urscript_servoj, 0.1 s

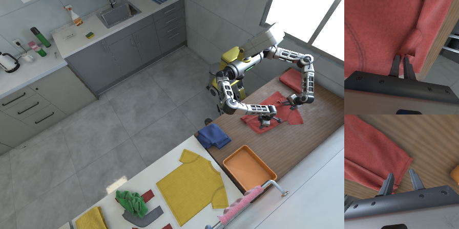R joints 102 36 -113 98 -82 74 19, 457 -157 96, 0 -1 -100, 64 -77 0, 42. L joints 91 28 -116 73 118 -89 128, 425 181 36, -50 0 -87, -87 0 50, 12. Torso joints 365. Base. Camera 651 -923 1345, -49 18 -86, 55 82 -14
servoj([1.7847, 0.6288, -1.9709, 1.7127, -1.4344, 1.2867, 0.3342]) # right
rq_move(158) # right
servoj([1.5852, 0.4859, -2.0274, 1.2745, 2.0662, -1.5451, 2.2413]) # left
rq_move(227) # left
set_torso([0.365])
set_base([0.000, 0.000, 0.0000])

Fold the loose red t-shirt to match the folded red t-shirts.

servoj([1.7753, 0.6231, -1.9623, 1.6936, -1.4363, 1.2919, 0.2194]) # right
servoj([1.5816, 0.4841, -2.0267, 1.2656, 2.0686, -1.5500, 2.2349]) # left
rq_move(206) # left
